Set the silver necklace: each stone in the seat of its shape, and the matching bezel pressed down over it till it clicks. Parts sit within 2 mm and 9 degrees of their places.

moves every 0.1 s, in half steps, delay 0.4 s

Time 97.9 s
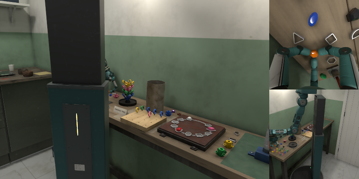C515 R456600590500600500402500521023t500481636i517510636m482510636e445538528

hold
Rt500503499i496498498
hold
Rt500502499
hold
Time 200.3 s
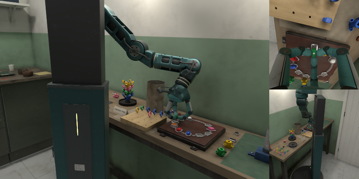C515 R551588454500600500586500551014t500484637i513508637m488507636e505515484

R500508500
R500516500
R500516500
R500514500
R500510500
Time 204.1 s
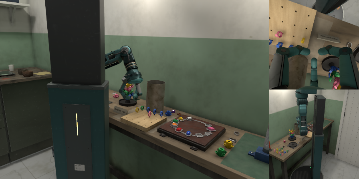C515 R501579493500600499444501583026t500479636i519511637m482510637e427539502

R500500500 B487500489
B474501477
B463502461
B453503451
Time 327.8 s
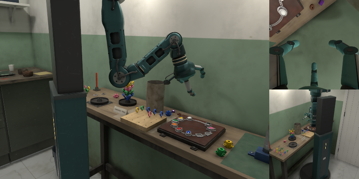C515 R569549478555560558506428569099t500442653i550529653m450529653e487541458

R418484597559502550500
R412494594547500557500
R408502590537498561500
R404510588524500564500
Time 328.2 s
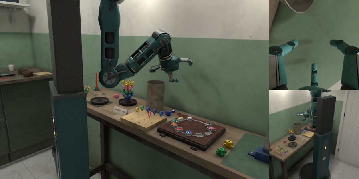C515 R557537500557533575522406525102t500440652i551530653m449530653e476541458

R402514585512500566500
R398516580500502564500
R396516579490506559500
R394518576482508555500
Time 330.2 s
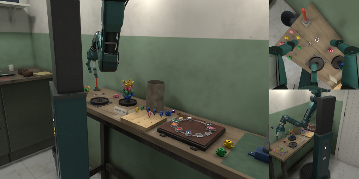C515 R439560572510598519587501450103t500440652i551530652m449530653e469532494

R442534516500514503500
R467520510503510503500
R481510506
R491504502501502502500
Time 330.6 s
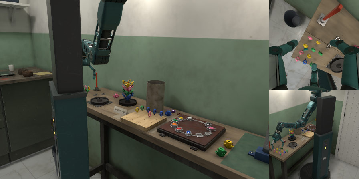C515 R416573579508599508574500433103t500440652i551530652m449530653e457524503

hold
R500500500
hold
hold
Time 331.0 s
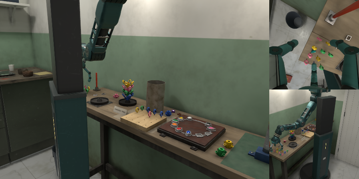C515 R410577581507599508570501428103t500440652i551530652m449530653e452520507

R502502499
R500508500
R500510500
R500510500
R500512500
R500512500
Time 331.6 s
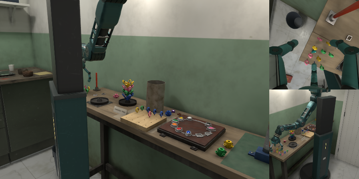C515 R410578581507599508570501428103t500440652i551530652m449530653e452520507

R500510500
R500510500
R500512500
R500510500
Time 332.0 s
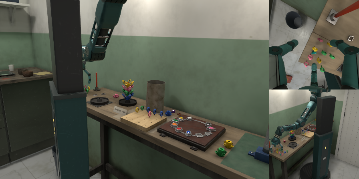C515 R410580581507599508570501428103t500440652i551530652m449530653e452520507

R500510500
R500512500
R500512500
R500510500
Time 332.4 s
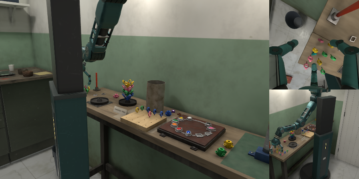C515 R410583581507599508570501428103t500440652i551530652m449530653e451520507

R502512499
R500510500
R500510500
R500512500
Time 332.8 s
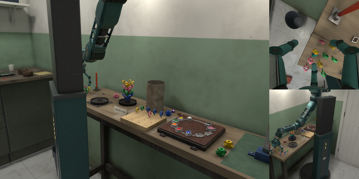C515 R410585581507599508570501428103t500440652i551530652m449530653e451519507

R500512500
R500510500
R500510500
R500512500
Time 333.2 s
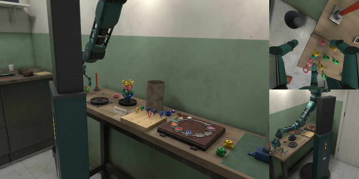C515 R410588581507599508570501428103t500440652i551530652m449530653e451519508

R500510500
R500510500
R500510500
R502510499
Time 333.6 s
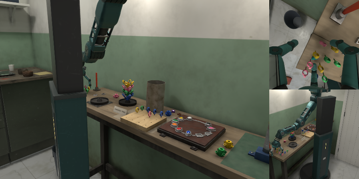C515 R410590581507599508570501428103t500440652i551530652m449530653e451518508

R500508500
R501504504
R504502507
R505500509
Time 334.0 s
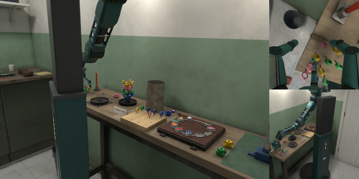C515 R410592581507599508570501428103t500440652i551530652m449530653e450518509

R503500510
R503500510
R502500506
hold
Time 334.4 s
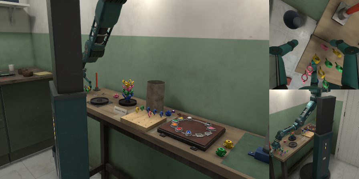C515 R410594582507599508570501428103t500440652i551530652m449530653e450517510

hold
hold
R497500490
R494498481
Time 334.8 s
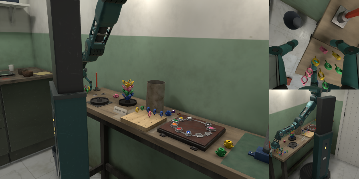C515 R411593584507599508570501428103t500440652i551530652m449530653e450515512

R496496483
R498490494
R499480498
R500470500
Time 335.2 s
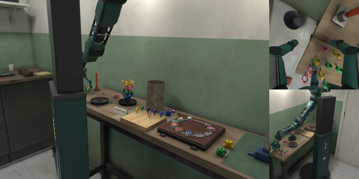C515 R410593583507599508570501428103t500440652i551530652m449530653e450515511

R500464500
R500462500
R502462499
R503462495497498500500t500498500i502501500m498501500
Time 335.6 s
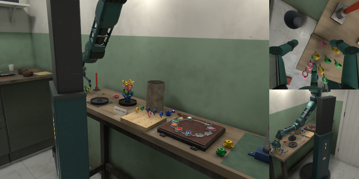C515 R409590581507599508570501428103t500440652i551530652m449530653e451518508

R515462484490492503500t500492500i507504500m493504500
R533464471478486505500t500487500i512507500m488507500
R547472460464482502500t500483500i515509500m485509500
R549480455455480494500t500483500i515509500m485509500
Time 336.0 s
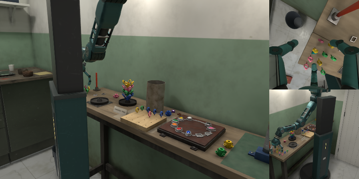C515 R410582581507599508570501428103t500440652i551530652m448530653e451520507

R538488465457486490500t500489500
R524492479467492489500
R512496490481494493500
R505498493
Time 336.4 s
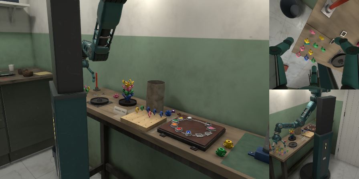C515 R417575573505599490577489437135t500424653i565538653m434538653e456521508

hold
hold
hold
hold
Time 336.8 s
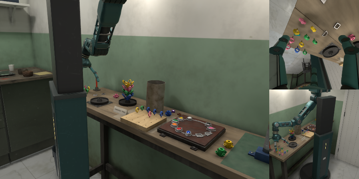C515 R422573569513595470580473447148t500416653i573542653m427542653e455514515

hold
hold
hold
hold
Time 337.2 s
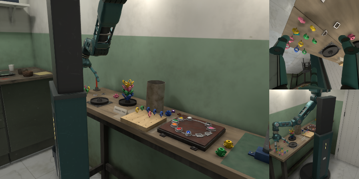C515 R422573568512595470580473447148t500416653i573542653m427542653e455514515

hold
hold
hold
hold
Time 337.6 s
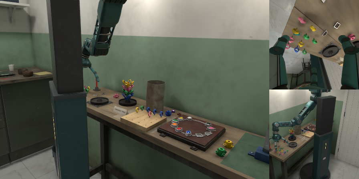C515 R422573568513595470580473447148t500416653i573542653m427542653e455514515

hold
R499522496
R495546491
R494550490
R495542494
R496534495
R497528497
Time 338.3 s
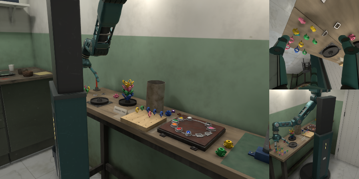C515 R422575568512595470580473447148t500416653i573542653m427542653e455514515

R499522498
R499516498
R499510498
R500508497
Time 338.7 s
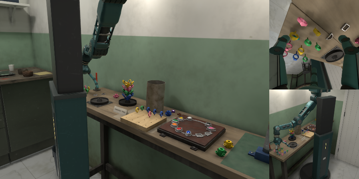C515 R421585566513595470580472447148t500416653i573542653m427542653e455514515

R505504493
R511502491
R514498488
R515498487
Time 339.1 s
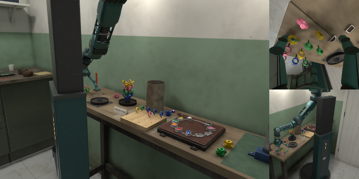C515 R420589566513595470580473447148t500416653i573542653m427542653e454514515

R514500488
R512500487
R511500488
R512502490
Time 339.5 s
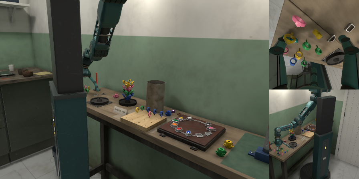C515 R422589564512595470580473447148t500416653i573542653m427542653e456517513

R508500493
hold
hold
hold
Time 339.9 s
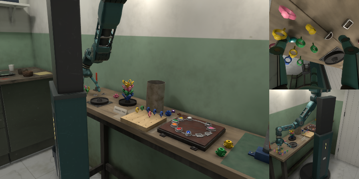C515 R425589561512595470580473447148t500416653i573542653m427542653e458521509

R495500504
R492500507
R498500501
R508500493
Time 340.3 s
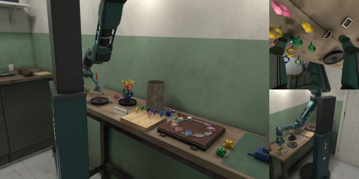C515 R426589561512595470580473447148t500416653i573542653m427542653e459522508

R514500488
R514500488
R514500488
R512500487
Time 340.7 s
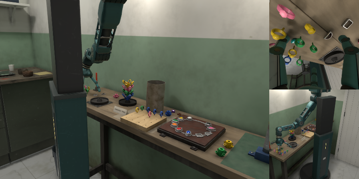C515 R425589561513595470580473447148t500416653i573542653m427542653e458521509

R512500487
R512500490
hold
R503500497
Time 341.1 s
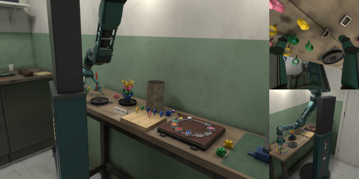C515 R428589559512595470580473447148t500416653i573542653m427542653e460524506

hold
hold
hold
hold
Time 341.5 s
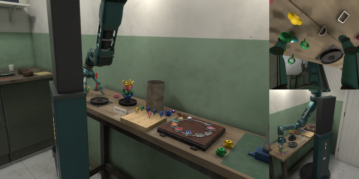C515 R430589557512595471580473446148t500416653i573542653m427542653e462526503

R497498503
R495500507
R501500502
R508500493
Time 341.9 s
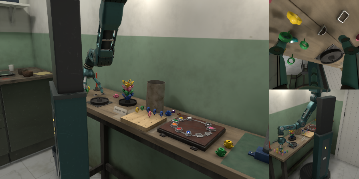C515 R430589557512595470580473447148t500416653i573542653m427542653e462526503

R512500487
R514500485
R514498488
R512500490
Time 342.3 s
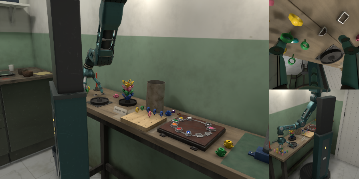C515 R430589557513595470580473447148t500416653i573542653m427542653e462525504

R512500490
R512500490
hold
R503500497
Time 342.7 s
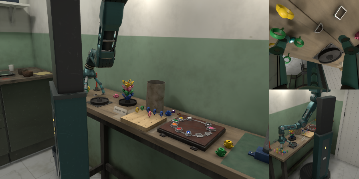C515 R433589554512595470580473447148t500416653i573542653m427542653e464528501

hold
hold
R495500504
R492500507
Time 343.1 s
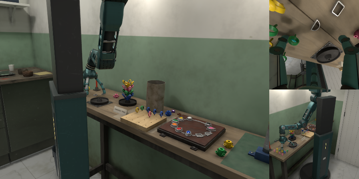C515 R435589553512595470580473447148t500416653i573542653m427542653e465530498

R498500501
R508500493
R512500487
R512498487
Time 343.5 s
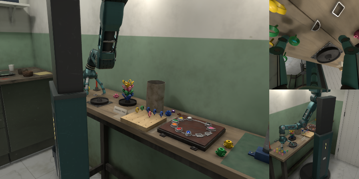C515 R434589553513595470580473447148t500416653i573542653m427542653e465529499

R514500488
R514500488
R512500490
R511500488
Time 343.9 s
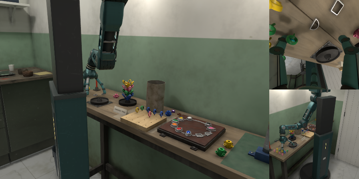C515 R436589552512595470580473447148t500416653i573542653m427542653e465530498

R506500492
R503500497
hold
hold
